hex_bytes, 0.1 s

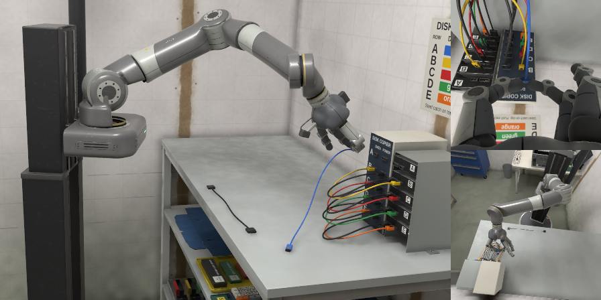R 371 378 1510, 61 76 23, -34 -2 94, 7, tips 0 -17 159, 30 96 176, 0 14 161, -30 101 174. Base. Camera 613, 1 26 97, 100 -5 0

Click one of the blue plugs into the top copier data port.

7CF7E4864823805810FFF800800800800800800800800800800800800800800800
